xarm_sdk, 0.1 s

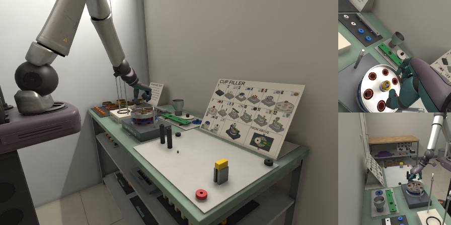R 518 85 155, 2 -1 -100, 100 4 2, 25, tips 16 19 107, 16 75 108, 6 44 72, -10 40 63, -22 39 56. Base. Camera -37 -737 382, 64 71 -28, 73 -68 -5
arm.set_servo_cartesian([518.4, 84.9, 155.4, 178.8, 0.5, 92.4])
arm.set_gripper_position(222)
arm.move_thumb(16.2, 19.2, 106.8)
arm.move_index(16.3, 74.7, 107.7)
arm.move_middle(6.1, 43.9, 72.2)
arm.move_ring(-9.8, 40.0, 62.7)
arm.move_little(-21.7, 39.1, 55.7)
base.move(0.0, 0.0, 0.0)

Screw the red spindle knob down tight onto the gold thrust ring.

arm.set_servo_cartesian([518.8, 84.9, 157.1, 178.8, 0.5, 92.4])
arm.set_gripper_position(223)
arm.move_thumb(15.9, 19.4, 107.0)
arm.move_index(15.9, 74.5, 107.7)
arm.move_middle(6.1, 44.1, 73.5)
arm.move_ring(-9.8, 40.3, 65.8)
arm.move_little(-21.5, 40.1, 58.2)
